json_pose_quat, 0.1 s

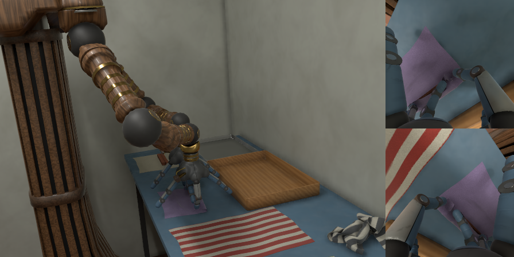R 407 -270 36, 0 1 -100, 0 100 1, 30, tips 0 -24 179, 146 0 157, -1 25 179, -146 0 157. L 415 -80 36, 0 -1 -100, 0 100 -1, 30, tips 0 24 179, 146 0 157, 0 -25 179, -146 0 157. Base. Camera 98 -1669 725, 22 94 -26, 97 -25 -8
{"right": {"position": [0.407, -0.270, 0.036], "rotation": [0.001, -0.002, 1.000, 0.003], "gripper": 0.030, "thumb": [0.000, -0.024, 0.179], "index": [0.146, 0.000, 0.157], "middle": [-0.001, 0.025, 0.179], "ring": [-0.146, 0.000, 0.157]}, "left": {"position": [0.415, -0.080, 0.036], "rotation": [0.001, 0.000, -1.000, 0.003], "gripper": 0.030, "thumb": [0.000, 0.024, 0.179], "index": [0.146, 0.000, 0.157], "middle": [0.000, -0.025, 0.179], "ring": [-0.146, 0.000, 0.157]}, "base": [0.000, 0.000, 0.000]}

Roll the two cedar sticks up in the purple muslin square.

{"right": {"position": [0.407, -0.270, 0.034], "rotation": [0.000, -0.002, 1.000, 0.000], "gripper": 0.034, "middle": [0.000, 0.030, 0.182], "ring": [-0.145, 0.000, 0.158]}, "left": {"position": [0.415, -0.080, 0.034], "rotation": [0.001, 0.000, -1.000, 0.000], "gripper": 0.032, "middle": [0.000, -0.028, 0.181]}}
